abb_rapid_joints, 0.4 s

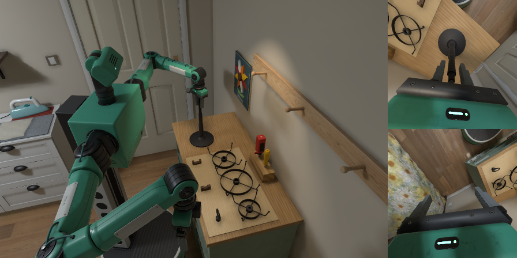R joints 102 77 -76 106 -81 114 -150, 477 -484 473, 0 -1 -100, 0 100 -1, 110. L joints 91 96 -93 126 89 -89 76, 381 478 284, -1 -1 -100, -72 70 0, 36. Torso joints 743. Base. Camera 603 -915 1195, -15 77 -62, 99 15 -6
T_ROB_R: MoveAbsJ [101.8,77.4,-76.0,105.5,-80.6,113.9,-149.8], vmax, fine, tool0;
T_ROB_R: g_MoveTo 110.0;
T_ROB_L: MoveAbsJ [91.2,95.5,-92.9,126.2,89.4,-88.9,76.3], vmax, fine, tool0;
T_ROB_L: g_MoveTo 35.7;
Set_torso [743.3];
Set_base [0.0,0.0,0.0];

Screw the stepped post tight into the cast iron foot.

T_ROB_R: MoveAbsJ [101.8,77.4,-75.9,105.5,-80.6,114.0,-149.8], vmax, fine, tool0;
T_ROB_L: MoveAbsJ [95.7,95.7,-96.9,126.2,89.3,-89.1,126.7], vmax, fine, tool0;
